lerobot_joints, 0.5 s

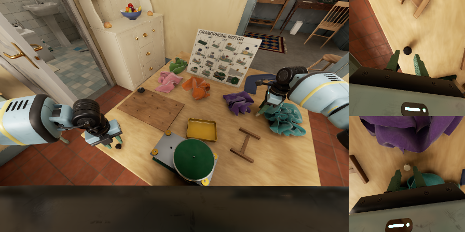R joints 95 47 -72 53 77 -86 -56, 600 -480 55, -1 -1 -100, 87 -49 0, 32. L joints 109 59 -104 124 -103 76 -83, 396 265 56, 1 0 -100, 50 -86 0, 38. Torso joints 434. Base. Head 0 52. Camera 174 0 537, 62 0 -79, 0 -100 0
{"right_j1.pos": 94.6, "right_j2.pos": 46.6, "right_j3.pos": -72.1, "right_j4.pos": 52.8, "right_j5.pos": 77.1, "right_j6.pos": -85.5, "right_j7.pos": -55.8, "right_grip.pos": 29, "left_j1.pos": 108.8, "left_j2.pos": 59.5, "left_j3.pos": -104.4, "left_j4.pos": 123.8, "left_j5.pos": -103.0, "left_j6.pos": 76.1, "left_j7.pos": -83.4, "left_grip.pos": 35, "t1.pos": 433.7, "forward.pos": 0.0, "left.pos": 0.0, "turn_left.pos": 0.0, "pan.pos": 0.1, "tilt.pos": 52.0}

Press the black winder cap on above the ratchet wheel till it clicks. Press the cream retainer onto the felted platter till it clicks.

{"right_j1.pos": 93.6, "right_j2.pos": 46.0, "right_j3.pos": -74.2, "right_j4.pos": 50.7, "right_j5.pos": 78.2, "right_j6.pos": -82.4, "right_j7.pos": -56.8, "right_grip.pos": 29, "left_j1.pos": 106.0, "left_j2.pos": 58.2, "left_j3.pos": -105.3, "left_j4.pos": 121.7, "left_j5.pos": -105.8, "left_j6.pos": 73.9, "left_j7.pos": -83.3, "left_grip.pos": 35, "t1.pos": 433.6, "forward.pos": 0.0, "left.pos": 0.1, "turn_left.pos": 0.0, "pan.pos": 0.1, "tilt.pos": 51.9}
